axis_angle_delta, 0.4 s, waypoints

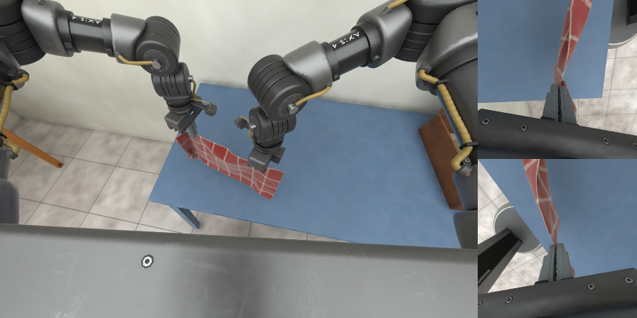R 388 -52 252, 4 -2 -100, 90 -44 4, 2. L 497 174 252, 4 -1 -100, -90 44 -4, 2. Base. Head 3 60. Camera 117 4 755, 50 3 -87, 5 -100 0

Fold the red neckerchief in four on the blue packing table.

right position: -3.7 1.8 0.5; rotation: 0.12 0.73 -0.67 0.5; gripper: 0.3
left position: -2.6 1.5 0.5; rotation: 0.19 0.49 -0.85 2.9; gripper: 0.3
base: -0.1 0.0 0.0
